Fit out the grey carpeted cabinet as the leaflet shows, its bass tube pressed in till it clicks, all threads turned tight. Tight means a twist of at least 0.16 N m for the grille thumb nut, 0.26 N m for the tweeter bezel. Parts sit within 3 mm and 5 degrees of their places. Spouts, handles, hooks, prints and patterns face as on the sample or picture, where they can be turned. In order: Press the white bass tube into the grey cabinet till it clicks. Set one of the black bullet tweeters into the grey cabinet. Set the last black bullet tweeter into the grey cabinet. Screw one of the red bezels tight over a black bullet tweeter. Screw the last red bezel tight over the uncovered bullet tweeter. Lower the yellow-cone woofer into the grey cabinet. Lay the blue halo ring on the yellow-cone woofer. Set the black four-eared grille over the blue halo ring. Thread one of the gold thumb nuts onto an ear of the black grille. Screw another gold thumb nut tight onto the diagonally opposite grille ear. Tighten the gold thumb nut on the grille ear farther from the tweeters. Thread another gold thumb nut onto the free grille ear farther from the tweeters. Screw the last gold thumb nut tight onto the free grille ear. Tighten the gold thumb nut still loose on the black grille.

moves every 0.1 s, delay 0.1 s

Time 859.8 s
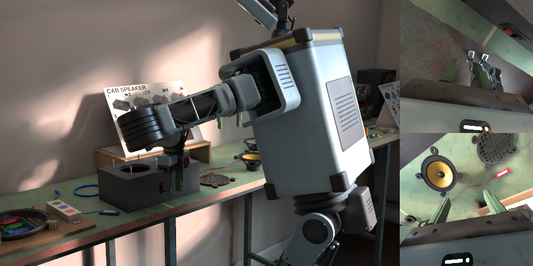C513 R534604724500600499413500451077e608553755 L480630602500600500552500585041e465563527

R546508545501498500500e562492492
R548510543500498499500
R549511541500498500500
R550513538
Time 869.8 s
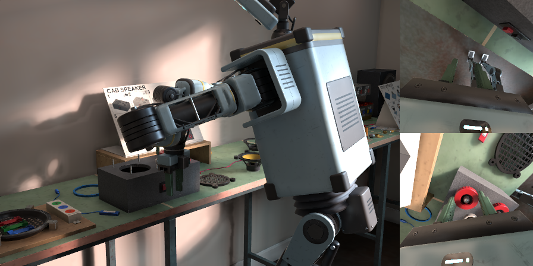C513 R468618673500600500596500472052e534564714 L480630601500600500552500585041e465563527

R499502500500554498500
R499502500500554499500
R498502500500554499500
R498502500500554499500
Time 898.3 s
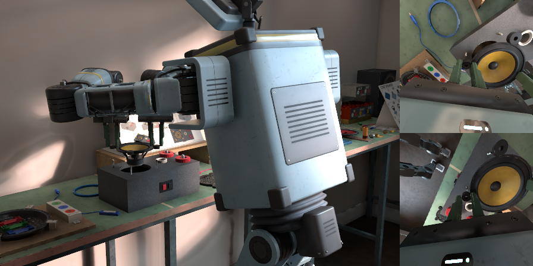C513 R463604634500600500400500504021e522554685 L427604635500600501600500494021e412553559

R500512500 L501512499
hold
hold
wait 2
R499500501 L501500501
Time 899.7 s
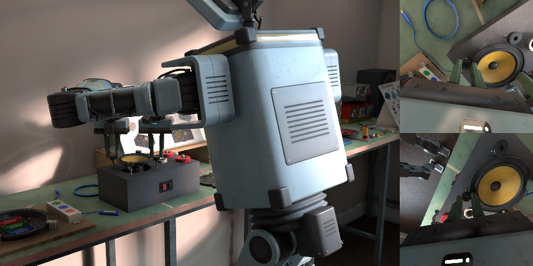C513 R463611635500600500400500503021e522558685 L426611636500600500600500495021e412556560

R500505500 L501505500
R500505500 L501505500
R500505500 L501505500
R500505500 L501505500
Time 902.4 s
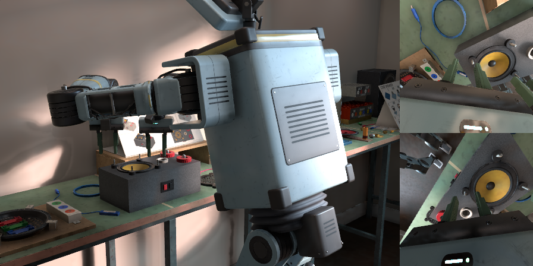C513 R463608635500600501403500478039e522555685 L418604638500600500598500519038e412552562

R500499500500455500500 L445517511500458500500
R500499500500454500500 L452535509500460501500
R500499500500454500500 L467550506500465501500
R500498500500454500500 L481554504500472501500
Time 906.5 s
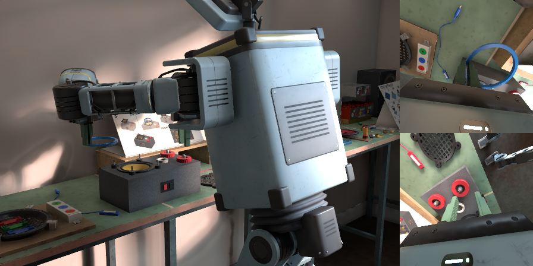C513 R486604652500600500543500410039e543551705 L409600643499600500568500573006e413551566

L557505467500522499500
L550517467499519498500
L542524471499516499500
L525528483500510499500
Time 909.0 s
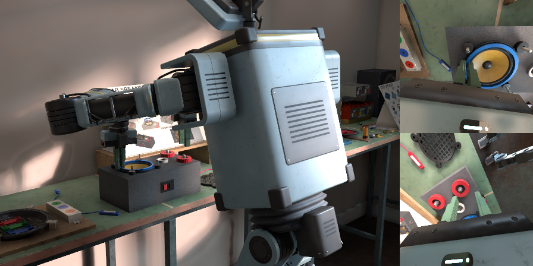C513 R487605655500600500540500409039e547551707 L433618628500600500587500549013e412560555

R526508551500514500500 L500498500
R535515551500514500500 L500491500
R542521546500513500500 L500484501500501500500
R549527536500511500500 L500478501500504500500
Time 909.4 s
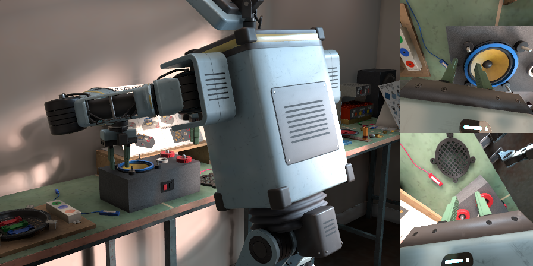C513 R499609676500600500521500402039e570554716 L433616628500600500587500549040e412558554

R552532526500508500500e560509507 L500476500500508500500
R553535515501506499500 L500481500500511500500
R550534507501504499500 L500490499500512499500
R540527502500503500500 L500496500500508499500
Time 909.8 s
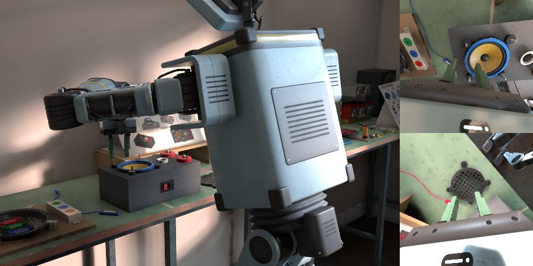C513 R521623685500600500510500401039e594558717 L433607628500600500593500537040e412555554

R527518500500502500500 L500499500500503500500
R514509500
R504503500
hold
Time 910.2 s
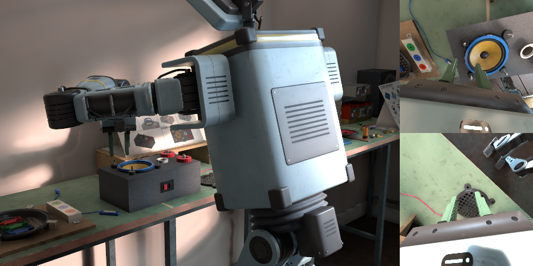C513 R531630686500600500508500400039e601560716 L433607628500600500595500532040e412555555

hold
hold
R500512498
R500524496500501500500
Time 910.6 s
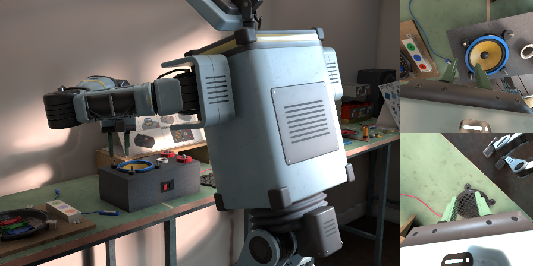C513 R531630686500600500508500400039e601561716 L433607628500600500595500532040e412555555

R500535497500502500500
R500538499
R500531500e495511497
R500519500
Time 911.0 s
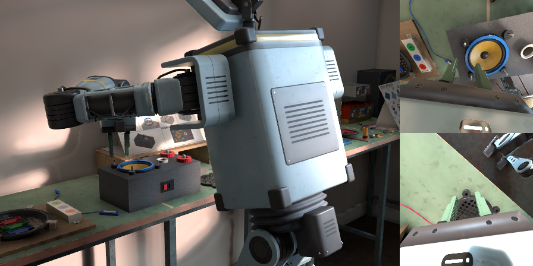C513 R531645684500600500506500400039e599567714 L433607628500600500595500533040e412555555

R500509500
hold
hold
R500500500500500500461 L493495491500497500500
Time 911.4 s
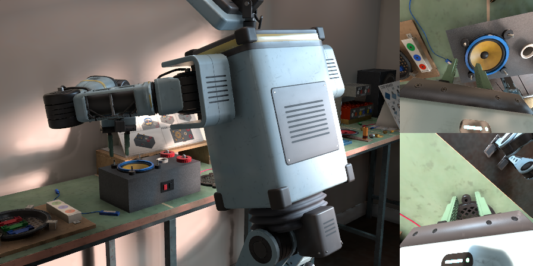C513 R531648684500600500506500400039e598568714 L433607628500600500595500533040e412555554

L486490481500494500500
R500499500 L478485471500491500500
L474482465500489500500
L477483469500490500500
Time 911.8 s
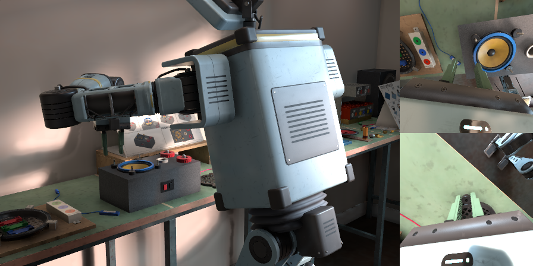C513 R532648685500600500506500400020e599568714 L426602619500600500591500542040e412552541

R499498500 L483488477500492500500
R500490500 L491494488
R500478500
R500462500500501500500
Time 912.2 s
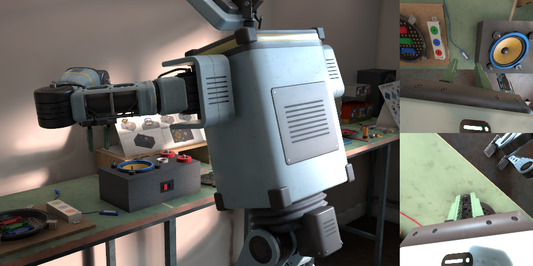C513 R531645684500600500506500400020e599566714 L420598611500600500586500550040e413550534

R500450500500502500500
R499443499500503500500e502474505 L500500500
R496440497500503500500e496472505
R488441491e485474506
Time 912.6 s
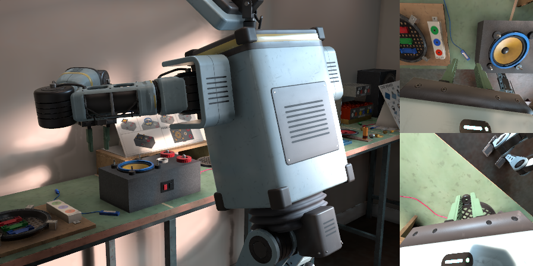C513 R531623684499600500503500400020e601556716 L420598611500600500587500550040e412550535

R479446485500498500500
R468458477499495499500
R458471471499494499500
R452485466500494500500
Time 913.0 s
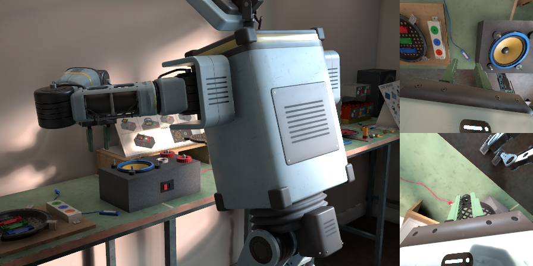C513 R520603677500600500506500400020e582548718 L420598611500600500587500550040e412550535

R450495464500495501500e433497488
R449500463500497501500e435498483
R449500463e438499478
R449501463499501500500e442501473
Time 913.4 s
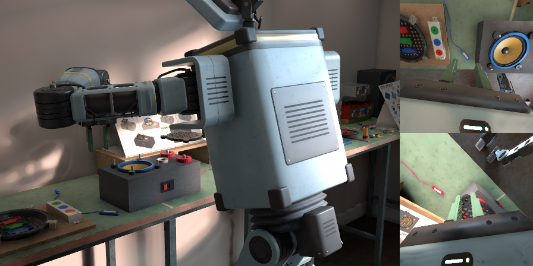C513 R499600661500600500513500401020e554548711 L420598611500600500587500550040e412550535

R449500463499503501500
R449501463500505501500
R450504464500507501500
R454510467500509501500
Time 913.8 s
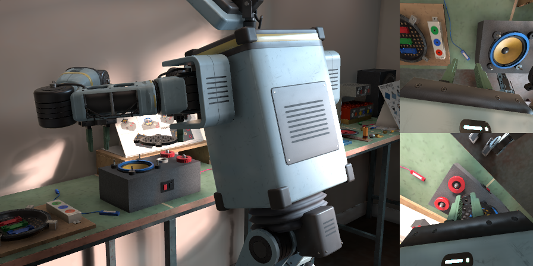C513 R477600645501600500507500400020e531548696 L420598611500600500587500550040e412550535

R460516472499509501500
R474521483500507501500
R488521494500504501500
R497514499
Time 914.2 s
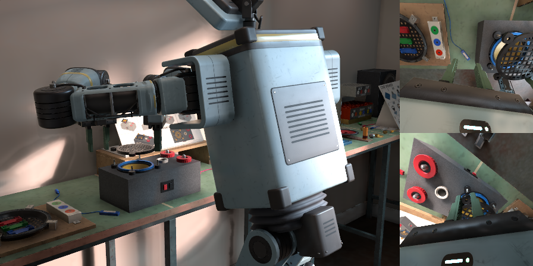C513 R463607635500600500496500400020e522552685 L420598611500600500587500550040e412550535

hold
hold
hold
hold
hold
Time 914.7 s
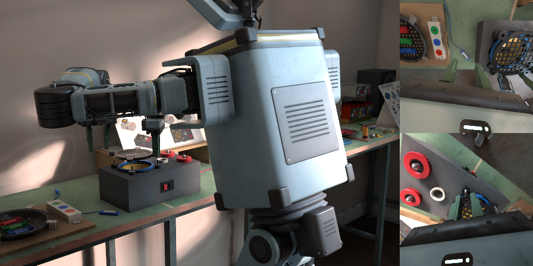C513 R463610635500600500496500400020e522553685 L420598611500600500587500550040e412550535

R504504500
R506507500
R505509500
R502510500
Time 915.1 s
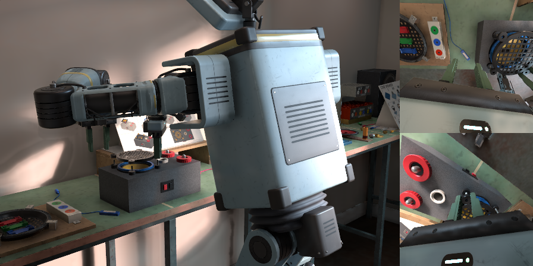C513 R465613635500600500496500400020e523554686 L420598611500600500587500550040e412550535

R500512500501500499500
R500512500
R500511500
R500508500
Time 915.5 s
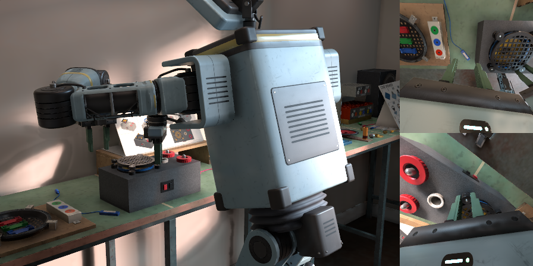C513 R465617635501600501496501400020e523556686 L420598611500600500587500550040e412550535

hold
hold
hold
R500501500500500500524
R500500500
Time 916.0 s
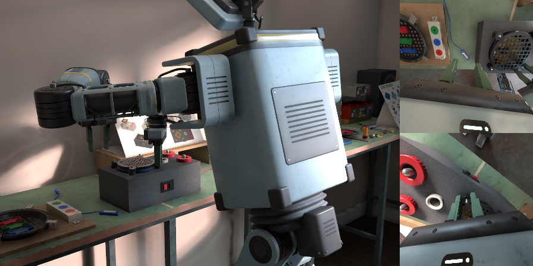C513 R465618635500600501496501400026e522557685 L420598611500600500587500550040e413550535

hold
R500498500
R500489501
R501480501500497500500
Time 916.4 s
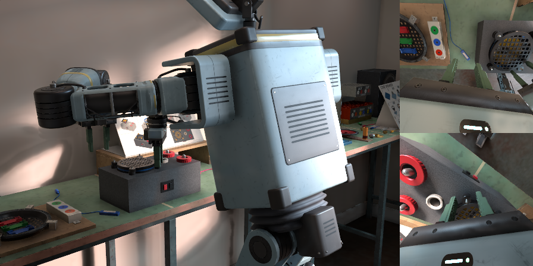C513 R465616635500600501496501400044e523556686 L420598611500600500587500550040e412550535

R505475502500486500500
R510475503500473500500
R516481505499464500500
R522488508499460500500
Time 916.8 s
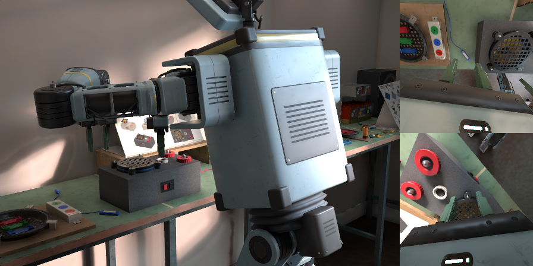C513 R469606636500600501530501405044e525550689 L420598611500600500587500550040e413550535

R525494509500458500500
R526497509500458500500
R525499508500460500500
R523500508500463500500
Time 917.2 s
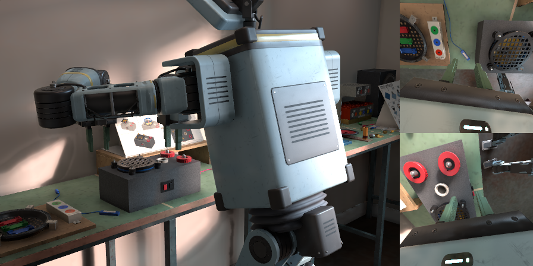C513 R480604640500600500579500439044e532549697 L420598611500600500587500550040e413550535

R518500506500470500500
R513500504500479500500
R507500503500489500500
hold
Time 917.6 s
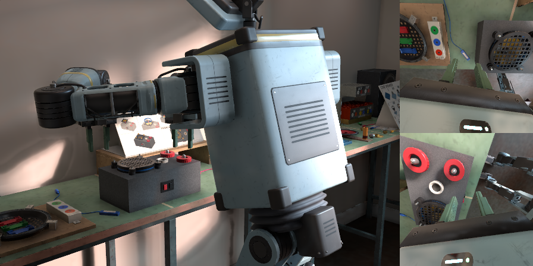C513 R486604642499600500595501469044e537548701 L420598611500600500587500550040e413550535

hold
hold
B500499498
B501496494
B502492487
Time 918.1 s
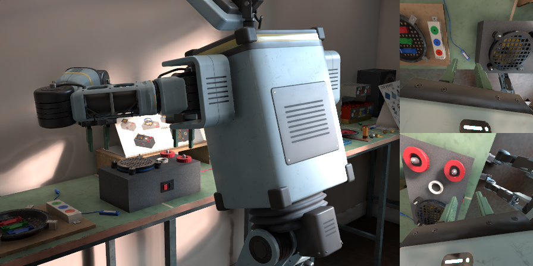C513 R486604642500600500595500468044e538549701 L420598612500600500587500550040e413550536

B503487479
B503482472
B504478466
R501500500 B504475460
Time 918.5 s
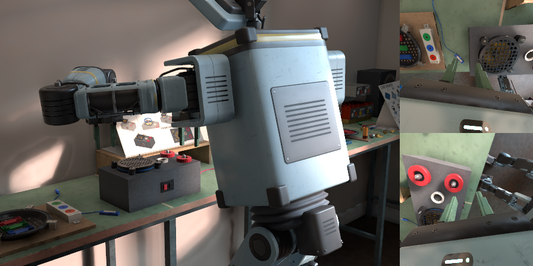C513 R494604652500600500592500462044e551549707 L426598625500600500590500544040e413550553

B505472455
B505469450
B506466446
B506464443
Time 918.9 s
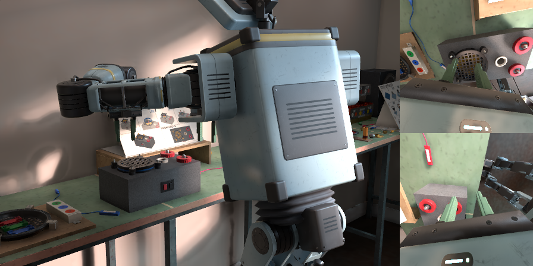C513 R511604668500600500586500449044e577549716 L441598651500600500595500531040e419550583

B506463440
B506462439
B506461439
B506461439
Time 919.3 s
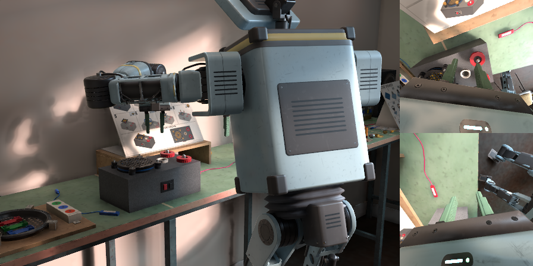C513 R537604686500600500576500435044e612549721 L465598682500600500599500513040e431550619

B506463440
B506464442
B506466445
B505468448
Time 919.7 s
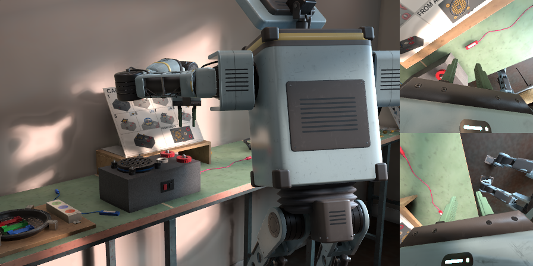C513 R566604698500600500563500422044e644549719 L495598707500600500600500495040e449550651

B505470452
B505473457
B504477463
B503481469
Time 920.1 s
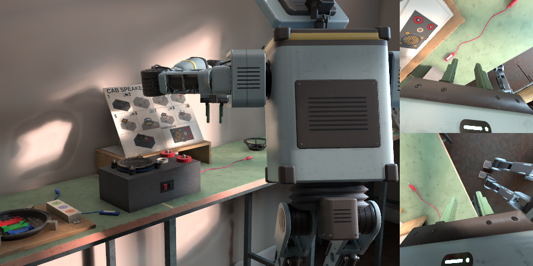C513 R590604704500600500551500414044e669549715 L520598723500600500598500481040e466550673

B503485476
B502489483
B501494490
B501497496
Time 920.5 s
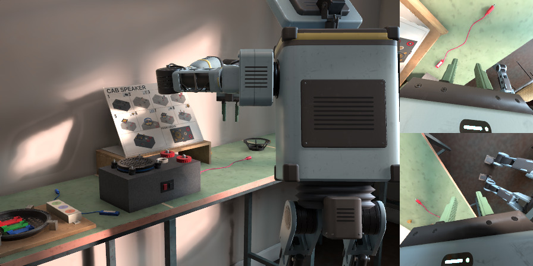C513 R602604706500600500546500411044e679549712 L533598730500600500597500475040e474550681

B503498499
B506496500
B509493500
B513490500
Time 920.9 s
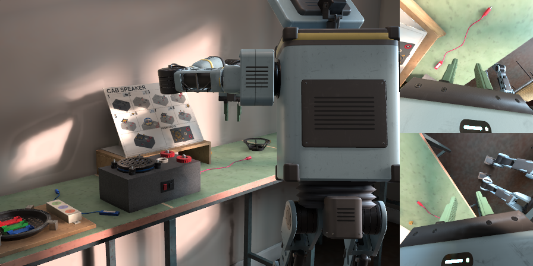C513 R603604707500600501545500411044e681549714 L534598731500600500597500475040e476550683

B517487500
B520485501
B523482501
B527480500
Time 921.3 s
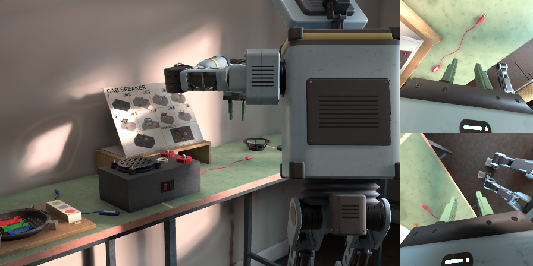C513 R609604715500600501545500411044e687549722 L540598738500600500597500475040e483550691

B530477500
B533475500
B535473500
B538471500
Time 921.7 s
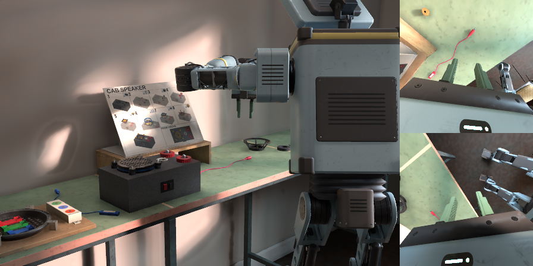C513 R619604727500600501545500411044e698549735 L551598751500600500597500475040e494550704

B540469501
B542468501
B544466500
B547464500
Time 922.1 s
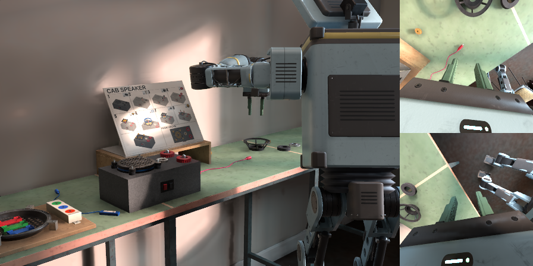C513 R633604744500600500546500411044e713549753 L565598768500600500597500475040e508550722

B548463500
B550462501
B551462501
B552461501
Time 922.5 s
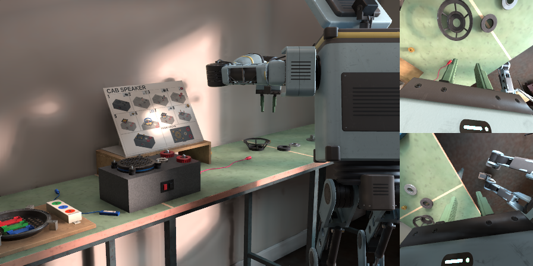C513 R650604765500600500546500411044e730549774 L582598788500600500597500475040e525550742

B552460500
B552460500
B553460500
B553460501
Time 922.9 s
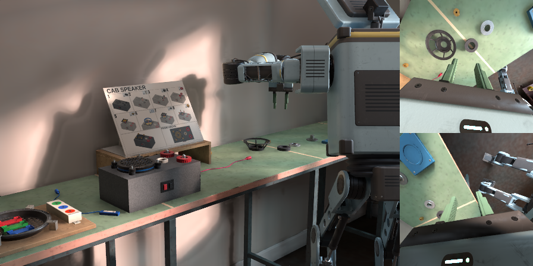C513 R668604787500600500546500411044e748549796 L600598810500600500597500475040e543550764

B552460501
B551460500
B551461500
B550462500
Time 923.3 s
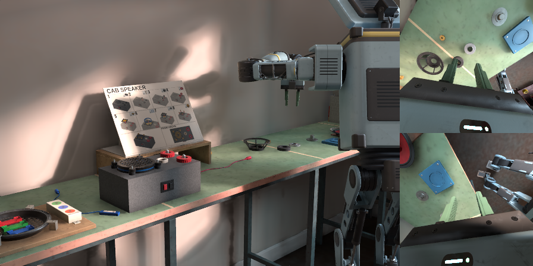C513 R686604809500600500546500411044e766549818 L618598832500600500597500475040e561550786

B549463501
B547464501
B545465500
B543467500
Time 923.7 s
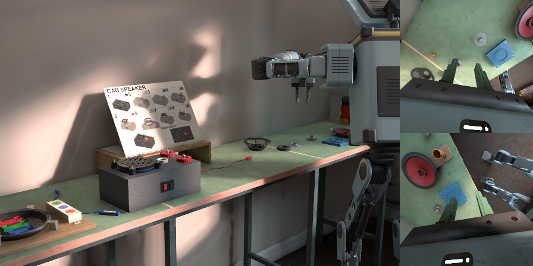C513 R703604829500600500546500411044e782549838 L634598852500600500597500476040e577550805

B542468500
B539470501
B536472501
B534475500
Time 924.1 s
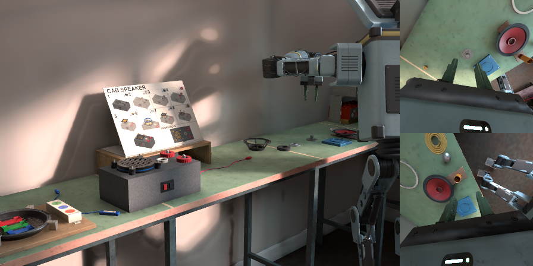C513 R717604846500600500546500411044e795549854 L648598870500600500597500476040e591550822

B531477500
B528479500
B524481500
B521484500
